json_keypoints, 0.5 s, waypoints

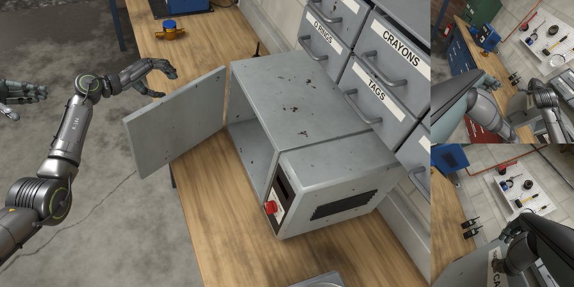R 966 -162 1175, 47 -59 -65, 81 0 58, 48, tips 18 23 148, 25 88 149, 5 89 149, -15 90 145, -33 92 130. L 681 121 1203, 27 -93 -24, -94 -30 13, 114, tips 18 13 147, 25 -124 148, 5 -124 149, -15 -125 145, -33 -123 122. Camera 327 -653 1867, 57 27 -78, 46 -89 3
{"right": {"points": [910.0, -91.1, 1253.9, 938.4, -162.4, 1155.7, 993.8, -162.3, 1195.0], "thumb": [18.0, 22.9, 148.3], "index": [24.8, 88.4, 149.4], "middle": [4.9, 88.9, 149.1], "ring": [-14.8, 89.7, 144.8], "little": [-32.8, 91.8, 129.8]}, "left": {"points": [649.0, 233.1, 1231.4, 617.5, 100.7, 1211.8, 744.2, 141.2, 1193.8], "thumb": [17.9, 12.6, 147.0], "index": [25.1, -124.1, 148.4], "middle": [4.7, -124.5, 149.1], "ring": [-14.9, -125.3, 144.7], "little": [-33.4, -123.0, 122.4]}}

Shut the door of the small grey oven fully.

{"right": {"points": [910.9, -104.4, 1193.6, 896.3, -202.1, 1117.4, 960.5, -205.5, 1140.0], "thumb": [17.9, 23.2, 148.3], "index": [24.9, 87.6, 149.4], "middle": [4.8, 89.0, 149.2], "ring": [-14.8, 88.9, 144.7], "little": [-32.7, 91.6, 129.8]}, "left": {"points": [649.0, 233.1, 1231.5, 617.4, 100.8, 1211.7, 744.2, 141.2, 1194.0]}}
